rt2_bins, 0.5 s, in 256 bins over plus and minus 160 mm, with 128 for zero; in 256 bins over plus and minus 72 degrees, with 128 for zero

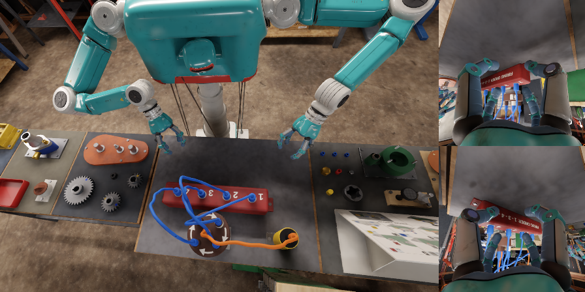R 366 -94 967, 46 35 -82, 3 91 41, 59, tips 0 -36 123, 36 0 123, 0 36 123, -37 0 123. L 381 318 972, 39 -40 -83, 7 91 -41, 60, tips 0 36 123, 36 0 123, 0 -37 123, -36 0 123. Base. Camera 708 143 1628, -45 -9 -89, -5 100 -8

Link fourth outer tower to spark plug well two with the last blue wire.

0 128 127 128 128 128 128 135 128 128 128 128 128 128 128 128 128 128 128 128 128 128 128 128 128 128 133 128 128 128 128 128 128 128 128 128 128 128 128 128 128 128
